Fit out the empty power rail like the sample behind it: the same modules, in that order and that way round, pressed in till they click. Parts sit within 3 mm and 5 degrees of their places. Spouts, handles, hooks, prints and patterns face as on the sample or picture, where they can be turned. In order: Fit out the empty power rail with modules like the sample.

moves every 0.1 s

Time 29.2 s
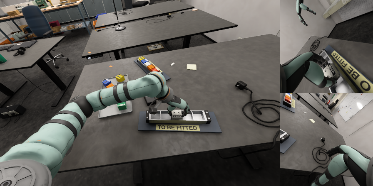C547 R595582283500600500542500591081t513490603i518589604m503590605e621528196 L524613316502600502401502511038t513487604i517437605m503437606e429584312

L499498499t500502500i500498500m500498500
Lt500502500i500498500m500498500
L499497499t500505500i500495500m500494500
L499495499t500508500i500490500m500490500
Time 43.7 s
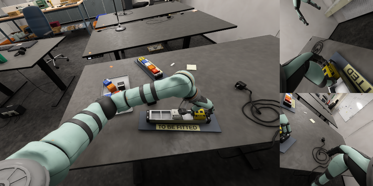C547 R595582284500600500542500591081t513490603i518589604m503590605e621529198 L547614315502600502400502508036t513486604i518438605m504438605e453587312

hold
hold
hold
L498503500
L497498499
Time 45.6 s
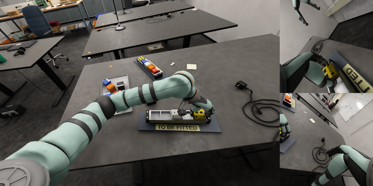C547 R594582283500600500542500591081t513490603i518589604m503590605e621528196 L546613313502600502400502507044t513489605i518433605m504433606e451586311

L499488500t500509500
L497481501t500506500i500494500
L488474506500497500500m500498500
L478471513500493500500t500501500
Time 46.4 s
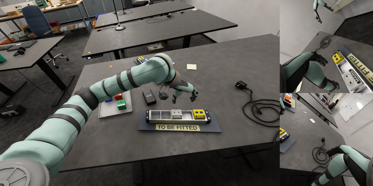C547 R595582283500600500542500591081t513490603i518589604m503590605e621528196 L528599325502600502400502492062t513498605i518424606m504424606e434577315

L455498527500491501500e463499494
L455499527499491501500
L455499527499491500500
L456498528500490500500
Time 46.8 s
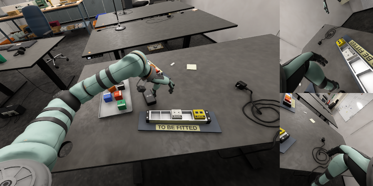C547 R595582283500600500542500591081t513490603i518589604m503590605e621528196 L508599337502600501402502478061t513497605i518424606m504424606e417575312

L456498528500490501500
L456499527500491501500
L455499527500491501500
L455499527500491500500e479496489
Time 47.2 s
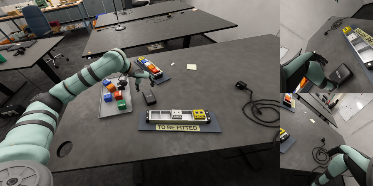C547 R595582283500600500542500591081t513490603i518589604m503590605e621528196 L488599350501600501407501464061t513497605i518424606m504424606e403571307

L456499527500491500500
L456499526500490501500
L456498527500490501500
L456499527500491501500
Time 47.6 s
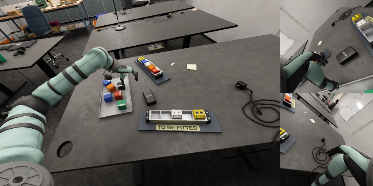C547 R595582283500600500542500591081t513490603i518589604m503590605e621528196 L469599362501600500413501451061t513497605i518424606m504424606e395568302

L456499527500491501500
L456498526501491501500
L456499526501490501500
L456500527500490500500
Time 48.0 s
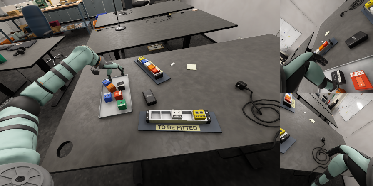C547 R595582283500600500542500591081t513490603i518589604m503590605e621528196 L449599374501600500421501439061t513497605i518424606m504424606e391565300

L456503526500491500500
L458507525500491501500
L465512521500492501500
L474517516501493501500
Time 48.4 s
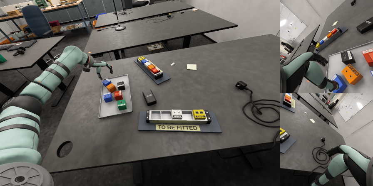C547 R595582283500600500542500591081t513490603i518589604m503590605e621528196 L431603385501600499429500429061t513497605i518424606m504424606e393566301

L484517509501494501500
L493514503500496501500
L499507500
L500501499
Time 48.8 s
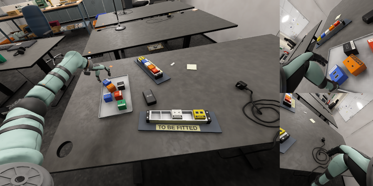C547 R595582283500600500542500591081t513490603i518589604m503590605e621528196 L426609388501600499434500425061t513497605i518424606m504424606e394569301

hold
hold
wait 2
L501498498
L502498498
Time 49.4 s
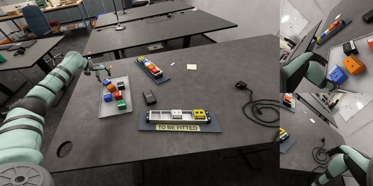C547 R595582283500600500542500591081t513490603i518589604m503590605e621528196 L426610388500600500434500425061t513497605i518424606m504424606e394569301

hold
hold
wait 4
L501505498t500495500i500504500m500505500
L502512497500501500500
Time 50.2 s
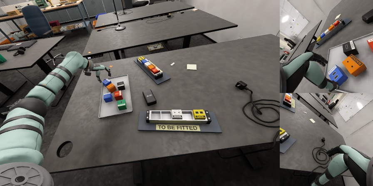C547 R595582283500600500542500591081t513490603i518589604m503590605e621528196 L427611388500600500434500425060t513497605i518425606m504424606e394570301

L502513497
L501511498t500496500i500504500m500505500
L500508498t500496500i500504500m500506500
L500504498t500496500i500504500
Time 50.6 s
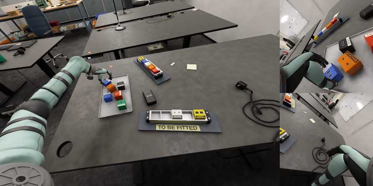C547 R595582283500600500542500591081t513490603i518589604m503590605e621528196 L427617388500600499433500426048t513491605i517430606m504431606e395573300

L500501499t500496500i500504500m500506499
Lt500496500i500505500m500506499
Lt500496500i500505500m500506500
Lt500501500i500505500m499500500
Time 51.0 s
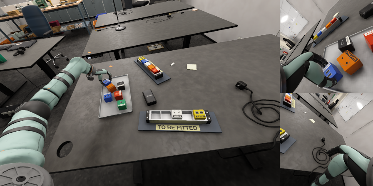C547 R595582283500600500542500591081t513490603i518589604m503590605e621528196 L427617388500600500433500426040t513488605i517435606m504437605e395573300

Li500506500m500499500
Lt499500500i500501500m500501500
Lt500487499i500507499m500506499
Lt502475495i500513497m500509498
